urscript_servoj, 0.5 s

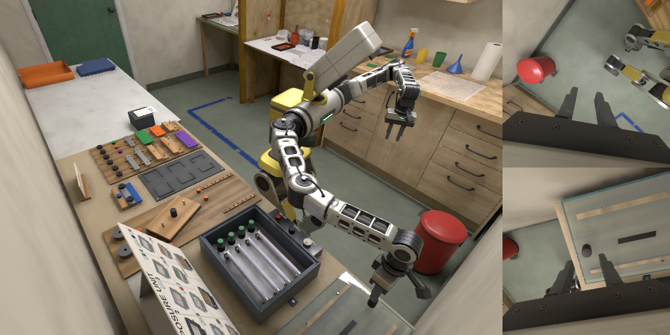R joints 88 45 -86 50 -93 91 14, 562 -418 111, 0 0 -100, -17 -99 0, 46. L joints 122 64 -105 129 -70 92 -5, 323 232 203, 0 -1 -100, -93 -37 0, 32. Torso joints 385. Base. Camera 551 -968 888, -51 58 -64, 75 66 1
servoj([1.5418, 0.7928, -1.5000, 0.8696, -1.6164, 1.5937, 0.2462]) # right
rq_move(149) # right
servoj([2.1333, 1.1187, -1.8340, 2.2507, -1.2288, 1.6083, -0.0869]) # left
rq_move(180) # left
set_torso([0.385])
set_base([0.000, 0.000, 0.0000])

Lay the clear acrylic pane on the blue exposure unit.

servoj([1.4476, 0.7830, -1.5049, 0.8515, -1.6203, 1.4946, 0.2387]) # right
set_base([0.000, 0.000, 0.0001])
